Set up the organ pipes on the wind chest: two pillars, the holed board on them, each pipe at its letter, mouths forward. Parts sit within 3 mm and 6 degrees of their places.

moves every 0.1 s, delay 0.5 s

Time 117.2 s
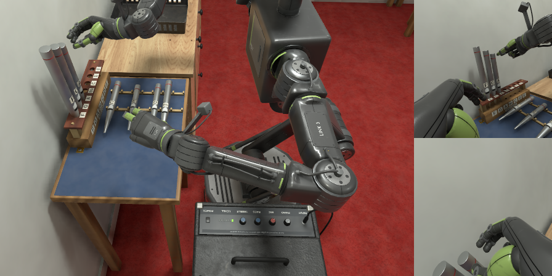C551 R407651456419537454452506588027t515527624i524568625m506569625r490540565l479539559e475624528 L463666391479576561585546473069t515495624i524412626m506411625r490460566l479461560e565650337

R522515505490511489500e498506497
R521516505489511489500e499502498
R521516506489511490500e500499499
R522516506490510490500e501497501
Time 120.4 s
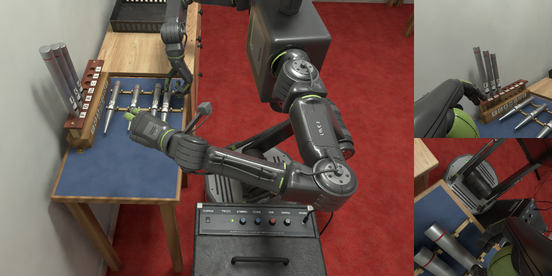C551 R472716472451582470585552501027t515526624i524567625m506567625r490540566l479539560e479664557 L463666391479576561585546473069t515495624i524412626m506411625r490460566l479461560e565649337

R495509497
R494510497
R494510497
R494509497
R496508498
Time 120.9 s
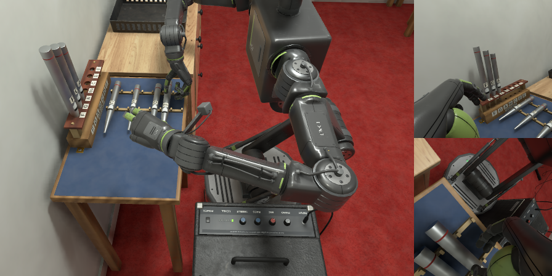C551 R471717472450581470585552501027t515526624i524567625m506567625r490540566l479539560e479664557 L463666391479576561585546473069t515495624i524412626m506411625r490460566l479461560e565649337

R498505499
Ri500501500
hold
Ri500503501
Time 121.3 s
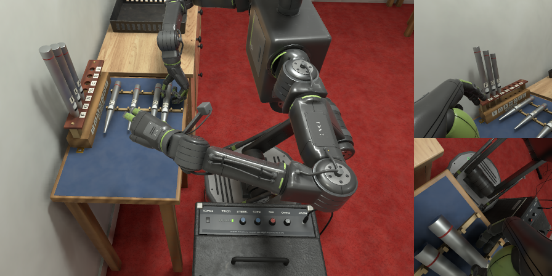C551 R468722470450581470585552501027t515526624i524567625m506567625r490540566l479539560e479667555 L463666391479576561585545473069t515495624i524412626m506411625r490460566l479461560e565649337

Ri500498501m500496500
hold
Ri500496500m500496500
Ri500495500m500496500
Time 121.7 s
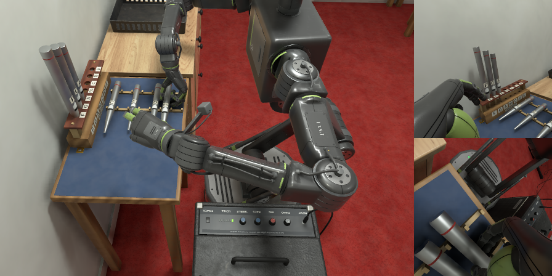C551 R467724470451582470585552501027t515525624i524566625m506567625r490540566l479539560e478668554 L463666391479576561585546473069t515495624i524412626m506411625r490460566l479461560e565649337

Ri501500500m500496500
Ri500501500m500498500
Rt501510498i499497499m500498499r500500499l500500499
Rt502518496i499492498m500495497r500500497l500500497
R501497501t502523494i498489497m500492496l501500497
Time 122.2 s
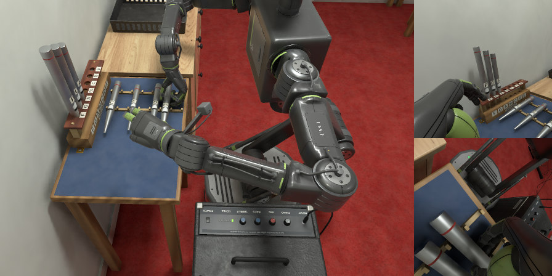C551 R467724469451582470585552501024t515525624i523563625m506564625r490540566l479539560e478668554 L463666391479576561585546473069t515495624i524412626m506411625r490460566l479461560e565649337

R500486500502500500500m500491496r500500497
R498475499504499500500i498488496m500489496r500500497l501501497
R494472498508495501500
R489473498511492502500r500500497
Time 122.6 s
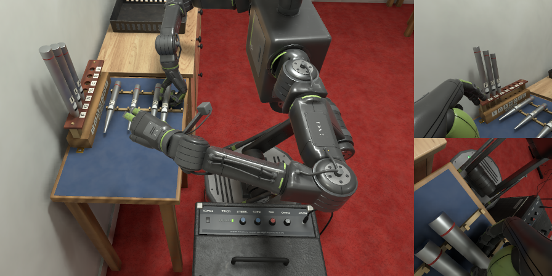C551 R467724469451581470585552501023t515524624i524562625m506562625r490540566l479539560e478668554 L463666391479576561585545473069t515495624i524412626m506411625r490460566l479461560e565649337

R487474497512489503500r500500497l500500498
R486476498513488504500
R485476498513488505500r499501497l500500498
R485476498513488505500
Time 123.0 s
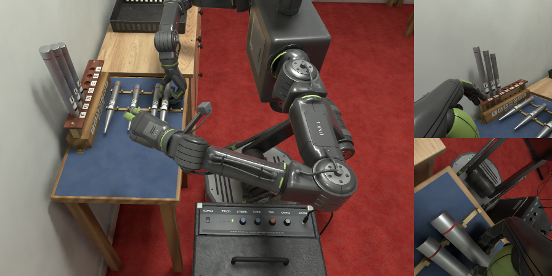C551 R466719469451582472585552503020t515527624i523562626m507562625r491540562l479539556e477665552 L463666391479576561585545473069t515495624i524412626m506411625r490460566l479461560e565649337

R485476498513488506500e497472475
R486476498512487506500t502521493r500501499l500501499e500464478
R486476499512487507500e501469478
R486477499512488508500e503471479
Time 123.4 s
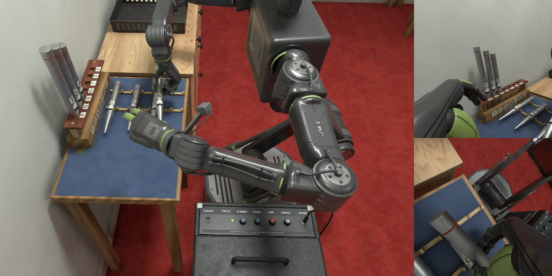C551 R459707468450585481579553529020t515527624i524562626m507562625r491540559l479540553e472653539 L463666391479576561585545473069t515495624i524412626m506411625r490460566l479461560e565649337

R485477498511488509500t502521494r500501499l500501499e505469480
R485477499510488509500e506474484
R486477499510488510500e506479488
R486478499509488511500e507477488
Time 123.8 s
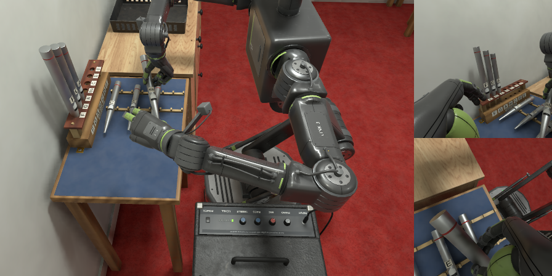C551 R453698467447584486569552551020t515527624i524562626m507562625r490541557l479540552e471642531 L463666391479576561585546473069t515495624i524412626m506411625r490460566l479461560e565650337

R486479499508488512500e509474490
R486480500508489512500e508479493
R486481500507489513500e506486496
R487481500506489514500e506487498
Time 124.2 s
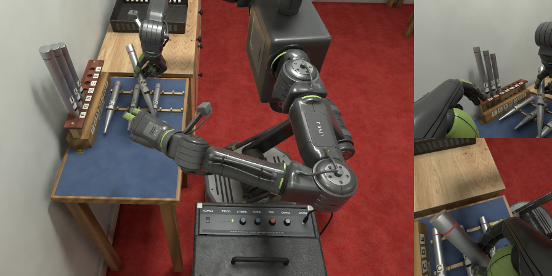C551 R446688466439579490551549571020t515527624i524562626m507562625r490542556l478542551e473630524 L463666391479576561585545473069t515495624i524412626m506411625r490460566l479461560e565649337

R487482500506489514500
R486482500506489514500
R486482500506488513500
R485483501507488512500
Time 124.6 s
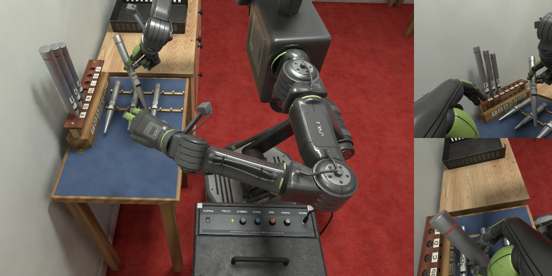C551 R438679466428569488529545585020t515527624i524562626m507562625r490542556l478542551e477620520 L463666391479576561585546473069t515495624i524412626m506411625r490460566l479461560e565649337

R485484502507488512500e501497507
R485484501507487512500e500499508
R485485501508487511500e502495508
R485485501508487511500
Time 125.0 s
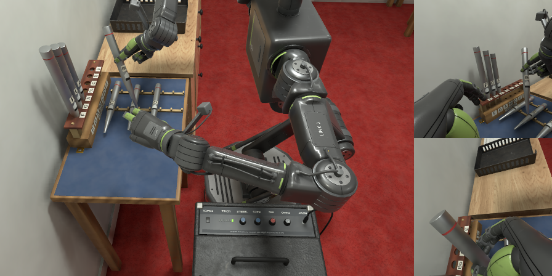C551 R431671465418554481505540592020t515527624i524562626m507562625r490542556l478542551e479615520 L463666391479576561585546473069t515495624i524412626m506411625r490460566l479461560e565649337

R485485501508487510500
R484486501509487509500
R479489500508488509500
R473492500507489508500e496508509
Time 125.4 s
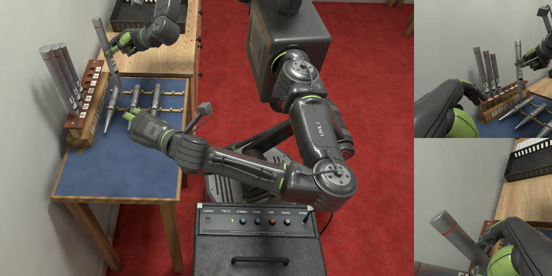C551 R424664464415542469480528594020t515527624i524561625m507562625r490542556l478542551e480613523 L463666391479576561585546473069t515495624i524412626m506411625r490460566l479461560e565649337

R468497499505492506500e491518508
R466502499503495504500
R473503499501497503500
R484502499
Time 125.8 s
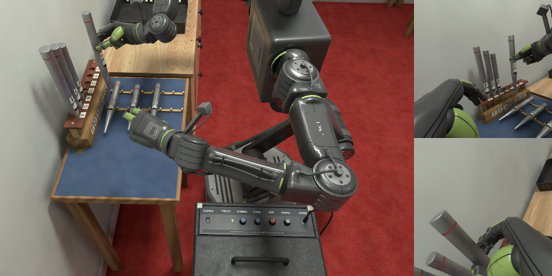C551 R417658463416535457458511590020t515527624i524561625m507562625r490542556l478542551e481610527 L463666391479576561585546473069t515495624i524412626m506411625r490460566l479461560e565649337

R493501499
hold
Rt503521494m498489495r500501500
hold
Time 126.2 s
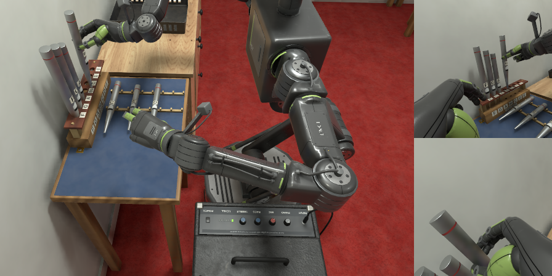C551 R403656462420531449447500585020t515527624i524561625m507562625r490542556l478542551e479616530 L463666391479576561585545473069t515495624i524412626m506411625r490460566l479461560e565649337

R501499502
R500501502500503498500
R499503502501505497500
R500507501500503497500
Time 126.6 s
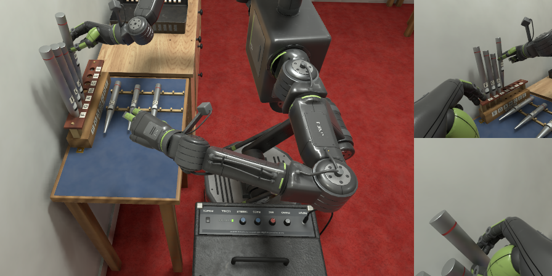C551 R398657461420530448446499584020t515527624i524561625m507562625r490542556l478542551e478618529 L463666391479576561585546473069t515495624i524412626m506411625r490460566l479461560e565649337

R501509501500501499500
R501506502
hold
Rt500522493m500491496
